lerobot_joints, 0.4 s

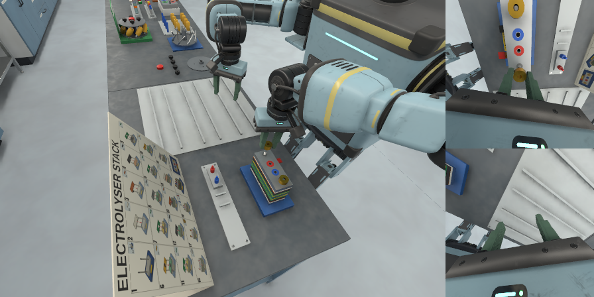R joints 98 49 -81 123 90 -96 37, 381 -198 184, 1 1 -100, 60 -80 0, 65. L joints 119 22 -108 113 100 -74 153, 376 54 165, 0 0 -100, 91 -41 0, 26. Torso joints 495. Base. Camera 713 333 619, -35 -54 -76, -88 48 6
{"right_j1.pos": 98.3, "right_j2.pos": 49.1, "right_j3.pos": -80.8, "right_j4.pos": 122.8, "right_j5.pos": 90.2, "right_j6.pos": -95.7, "right_j7.pos": 36.7, "right_grip.pos": 59, "left_j1.pos": 119.5, "left_j2.pos": 21.6, "left_j3.pos": -107.8, "left_j4.pos": 112.9, "left_j5.pos": 99.8, "left_j6.pos": -73.7, "left_j7.pos": 153.3, "left_grip.pos": 23, "t1.pos": 495.3, "forward.pos": 0.0, "left.pos": 0.0, "turn_left.pos": 0.0}

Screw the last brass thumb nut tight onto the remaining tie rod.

{"right_j1.pos": 98.3, "right_j2.pos": 49.1, "right_j3.pos": -80.8, "right_j4.pos": 122.8, "right_j5.pos": 90.2, "right_j6.pos": -95.7, "right_j7.pos": 36.7, "right_grip.pos": 59, "left_j1.pos": 118.5, "left_j2.pos": 21.4, "left_j3.pos": -108.4, "left_j4.pos": 112.9, "left_j5.pos": 98.6, "left_j6.pos": -73.1, "left_j7.pos": 153.6, "left_grip.pos": 20, "t1.pos": 495.3, "forward.pos": 0.0, "left.pos": -0.2, "turn_left.pos": 0.0}
